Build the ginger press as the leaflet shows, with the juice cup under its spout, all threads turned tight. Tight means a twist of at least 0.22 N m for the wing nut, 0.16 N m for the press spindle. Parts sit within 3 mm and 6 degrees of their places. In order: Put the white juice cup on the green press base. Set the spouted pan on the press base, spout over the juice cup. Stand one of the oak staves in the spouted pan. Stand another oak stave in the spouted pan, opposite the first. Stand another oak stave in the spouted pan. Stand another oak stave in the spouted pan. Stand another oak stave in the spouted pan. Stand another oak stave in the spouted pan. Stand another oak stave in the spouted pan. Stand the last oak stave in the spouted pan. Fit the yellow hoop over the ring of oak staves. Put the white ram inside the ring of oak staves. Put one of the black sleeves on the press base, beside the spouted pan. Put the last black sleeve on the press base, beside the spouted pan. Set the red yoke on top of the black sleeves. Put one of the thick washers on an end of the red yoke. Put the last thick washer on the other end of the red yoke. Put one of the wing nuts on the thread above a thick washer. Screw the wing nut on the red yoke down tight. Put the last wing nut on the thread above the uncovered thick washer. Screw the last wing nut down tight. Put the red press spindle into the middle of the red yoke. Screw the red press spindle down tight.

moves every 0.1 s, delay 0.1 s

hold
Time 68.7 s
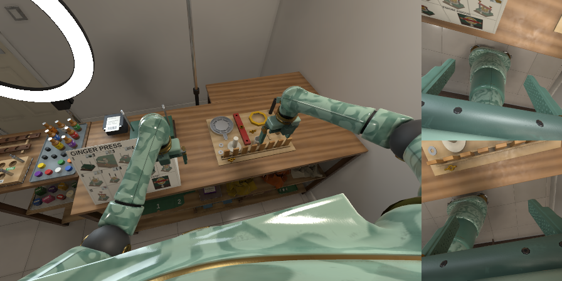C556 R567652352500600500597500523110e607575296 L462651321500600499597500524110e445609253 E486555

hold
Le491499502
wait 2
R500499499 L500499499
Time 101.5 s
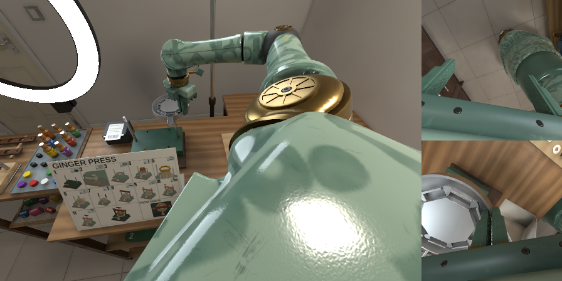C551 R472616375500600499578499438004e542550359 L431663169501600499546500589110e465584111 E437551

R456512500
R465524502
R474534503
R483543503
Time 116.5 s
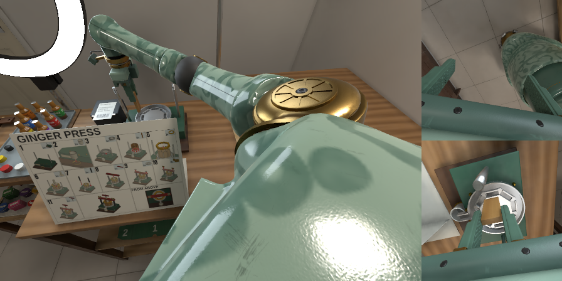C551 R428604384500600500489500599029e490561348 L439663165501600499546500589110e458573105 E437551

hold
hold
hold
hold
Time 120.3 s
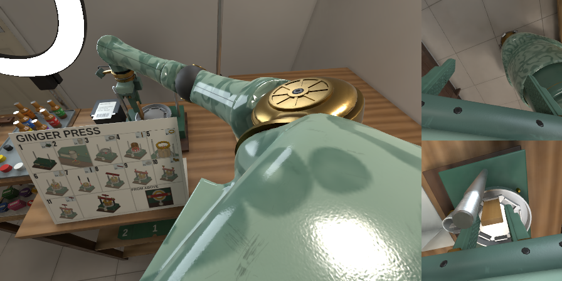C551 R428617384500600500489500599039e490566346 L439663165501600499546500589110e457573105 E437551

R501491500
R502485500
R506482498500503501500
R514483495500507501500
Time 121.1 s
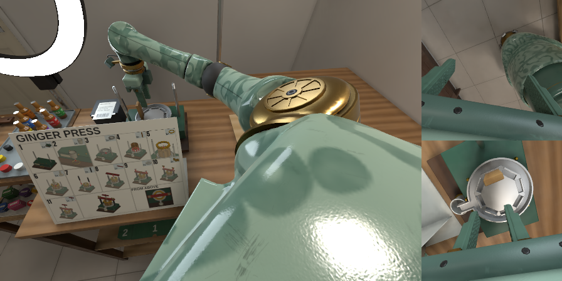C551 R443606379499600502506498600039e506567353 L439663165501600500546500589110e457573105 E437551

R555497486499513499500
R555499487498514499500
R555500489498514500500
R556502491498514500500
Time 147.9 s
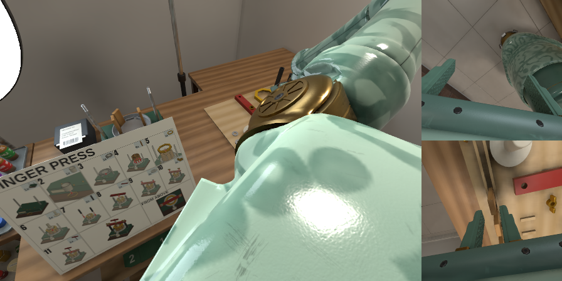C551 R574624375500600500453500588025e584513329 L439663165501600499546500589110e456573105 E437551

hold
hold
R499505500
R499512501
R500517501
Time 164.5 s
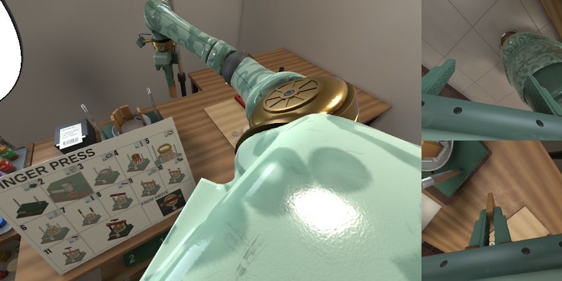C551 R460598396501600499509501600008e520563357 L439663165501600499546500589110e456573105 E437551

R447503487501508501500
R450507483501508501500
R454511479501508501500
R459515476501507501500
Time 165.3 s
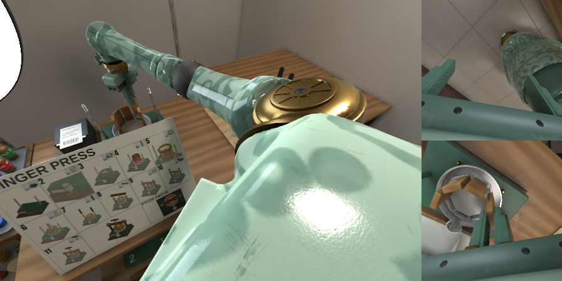C551 R426608381501600500530500596008e488563346 L439663165501600499546500589110e457573105 E437551

R500505499
R501503500
hold
hold
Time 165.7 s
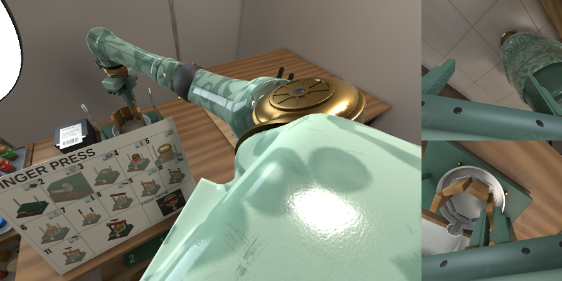C551 R425611380500600501530499595008e488565346 L439663165501600499546500589110e457573105 E437551

R500499500
R500501500499501500500
R500503500
R501504500
R501505500
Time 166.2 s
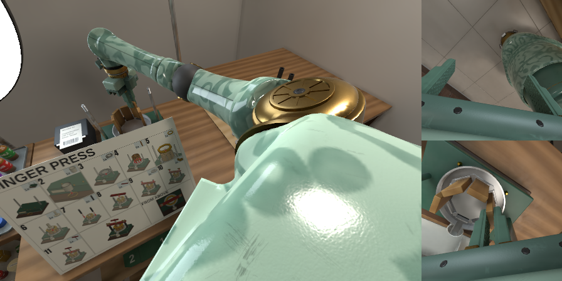C551 R425611380500600500531500595008e488565346 L439663165501600499546500589110e457573105 E437551

R501505500
R500505500
R500505500
R500505500
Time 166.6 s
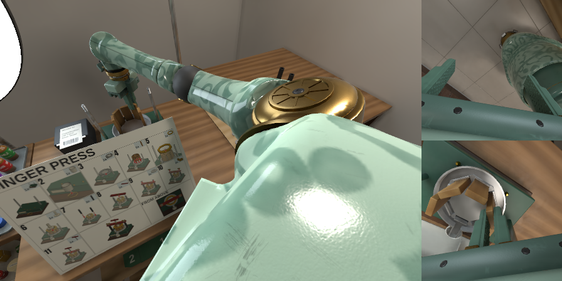C551 R425614380500600500531500595008e488566345 L439663165501600499546500589110e456573105 E437551

R501505500
R501504500
R500502500
hold
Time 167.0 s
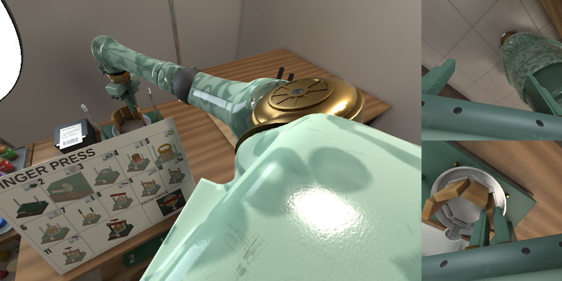C551 R425616380500600500531500595008e488567345 L439663165501600499546500589110e456573105 E437551

hold
hold
R501500500500500500510
hold
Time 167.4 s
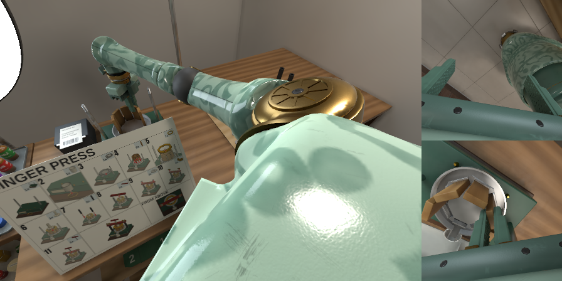C551 R425616380500600500531500595014e488567345 L439663165501600499546500589110e457573105 E437551

hold
R500499500
R500496500
R500488500
R502481498
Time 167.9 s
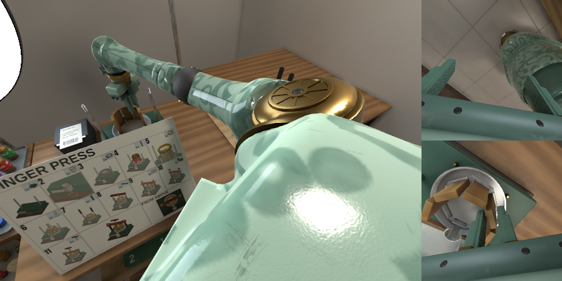C551 R425616380500600500531500595018e488566345 L439663165501600499546500589110e457573105 E437551

R504479494500499500500
R509479487500497500500
R519479477499496500500
R531480472499494500500
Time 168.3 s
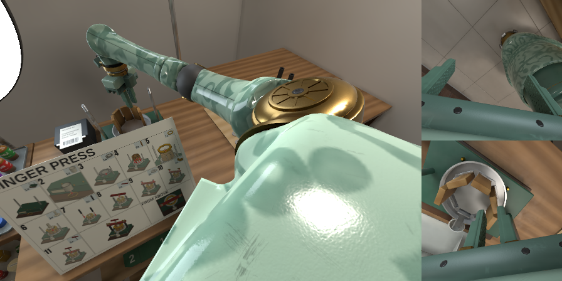C551 R427607378500600500529500596018e492566347 L439663165501600499546500589110e457573105 E437551

R540483473500493500500
R545487477499492499500e549497516
R550493484498491499500e551495513
R552497491499491499507e554494510
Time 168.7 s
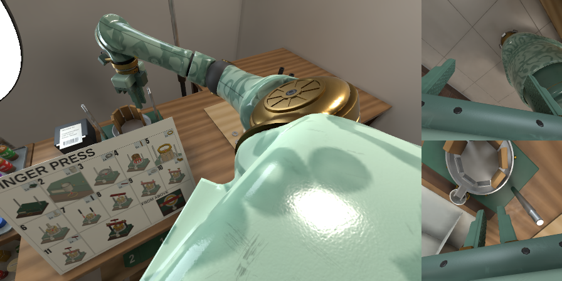C551 R443599366499600501519499598018e511567355 L439663165501600500546500589110e456573105 E437551

R554501498499492499500e555492506
R555505503499492499500e557490501
R555507506499492499500
R553508509499493499500
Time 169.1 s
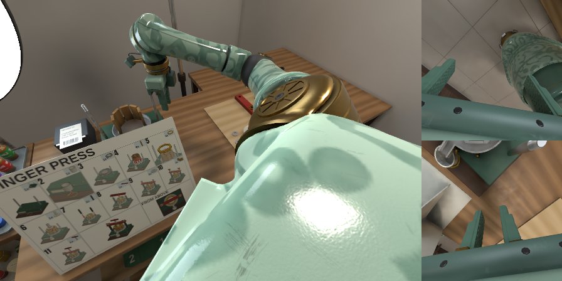C551 R466600365499600501506500600025e536563357 L439663165501600500546500589110e456573105 E437551

R548508510499494499500
R542507509499494499500e538421494
R542507510500493500500e524407489
R547508514501494500500
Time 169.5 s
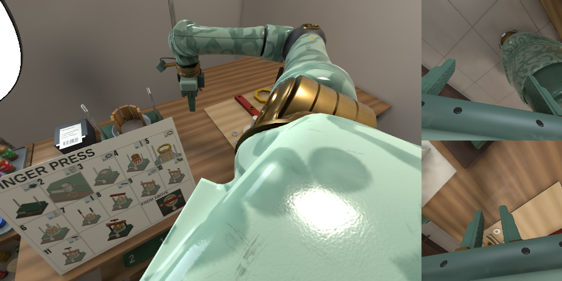C551 R487604368500600499496501600025e557541355 L439663165501600499546500589110e456573105 E437551

R552509517500495501500
R553510515500494501500
R552511515500494500500
R552511514500494499500
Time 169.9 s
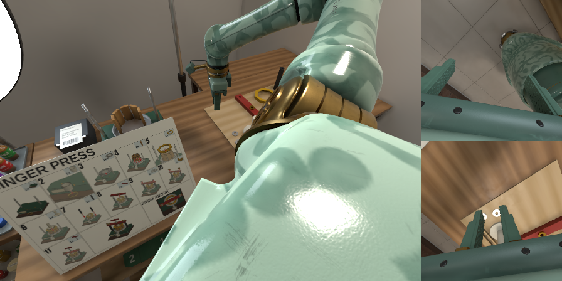C551 R509608375499600500487500599025e565517347 L439663165501600500546500589110e456573105 E437551

R552511513500494499500
R552510513500494500500
R552510513500494500500
R552510512500494499500
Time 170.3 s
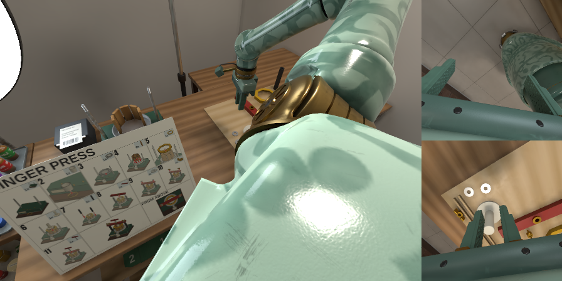C551 R531613381499600500478500598025e572512340 L439663165501600500546500589110e456573105 E437551

R553509510500494499500
R553508509500494499500
R553508508501494500500
R554507508501494500500
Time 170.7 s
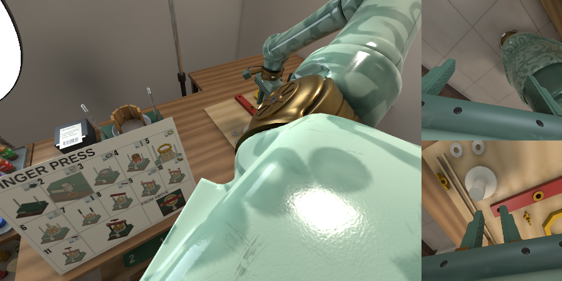C551 R555617385500600500470500595025e578514336 L439663165501600500546500589110e456573105 E437551

R554506506500494499500e517514489
R554506504500494499500
R553505502500494499500
R551503500500494499500
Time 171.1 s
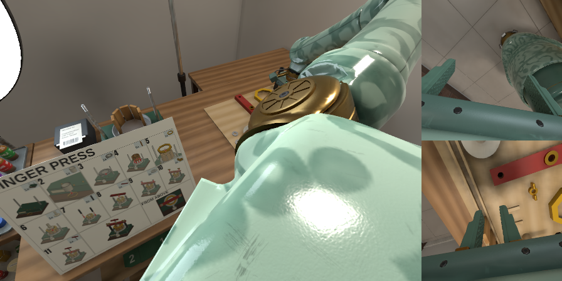C551 R578620388499600500461500592025e585520331 L439663165501600500546500589110e456573105 E437551

R539503498500495500500
R525504498500496500500
R512506499
R504507500
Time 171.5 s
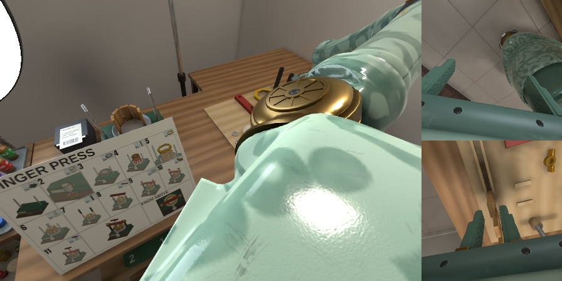C551 R596622387499600500454500589025e589526328 L439663165501600500546500589110e456573105 E437551

R500505500
hold
hold
R500505501
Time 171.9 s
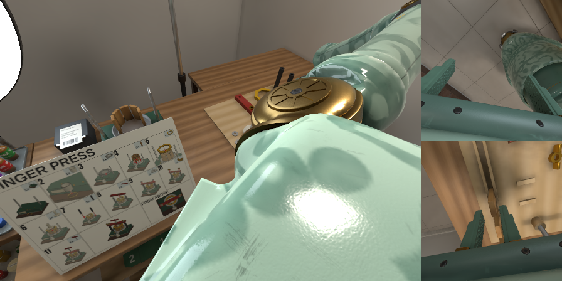C551 R597624387500600500454500589025e589527329 L439663165501600499546500589110e456573105 E437551

R500512501
R500517501
R500518501
R499514500
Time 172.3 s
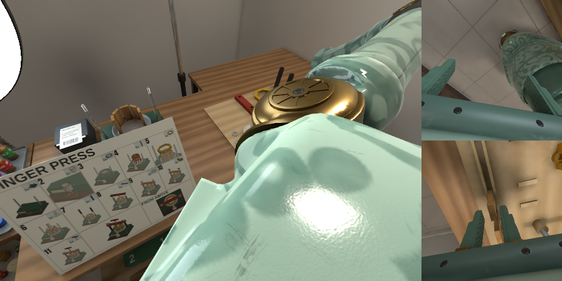C551 R597629388500600500454500589025e589530330 L439663165501600500546500589110e456573105 E437551

R500508500
R500503500
R500501500
hold
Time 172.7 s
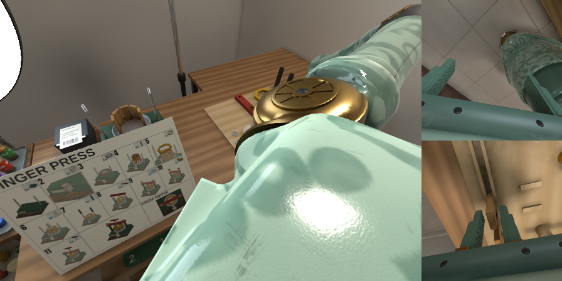C551 R596633388500600500454500589025e588533332 L439663165501600500546500589110e456573105 E437551

hold
R500499500500499499474
hold
R500500500500500500500
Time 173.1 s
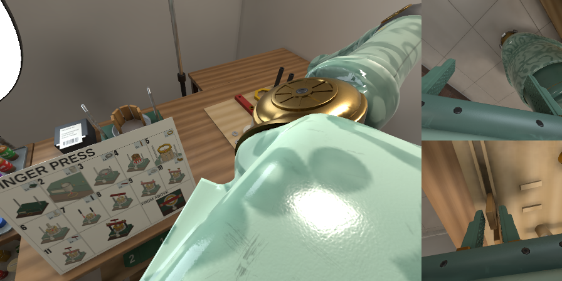C551 R597633388501600500453500588010e588533332 L439663165501600499546500589110e456573105 E437551

hold
hold
hold
R500493500
R498486499
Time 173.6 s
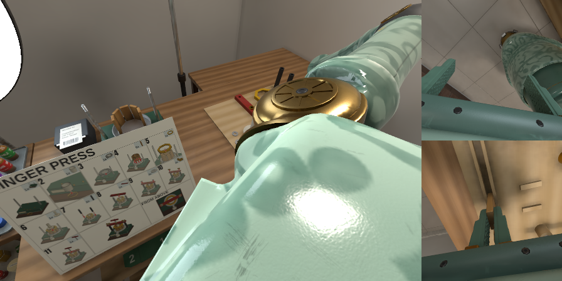C551 R597633388500600500454500589008e588533332 L439663165501600500546500589110e456573105 E437551

R490481497500503500500
R481478495500505500500
R469474493500506501500
R459472492500507501500
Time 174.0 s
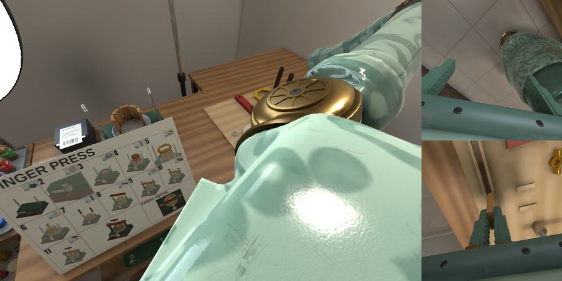C551 R592626387501600500457500590008e588526330 L439663165501600499546500589110e456573105 E437551

R454472490500508501500
R453473489499507501500
R452475489499507501500
R451477490500508500500
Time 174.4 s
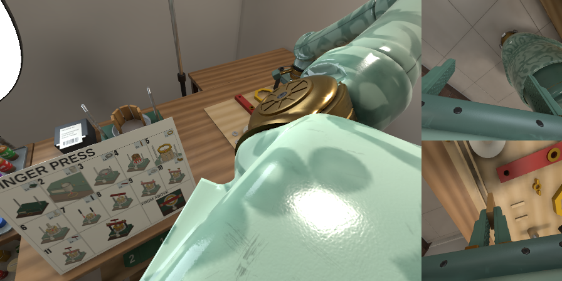C551 R573613383500600500467500594008e585512327 L439663165501600499546500589110e456573105 E437551

R450479489500508500500
R450480489499508501500
R449484489499509501500
R448487489500509501500
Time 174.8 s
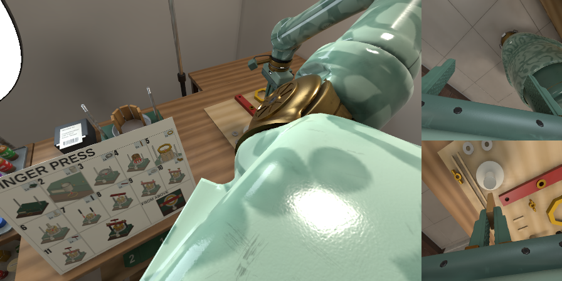C551 R552604378501600500479500598008e578503329 L439663165501600499546500589110e456573105 E437551

R447491489500510501500e476488512
R447495488500510501500
R446501488500510501500
R446504489500511501500
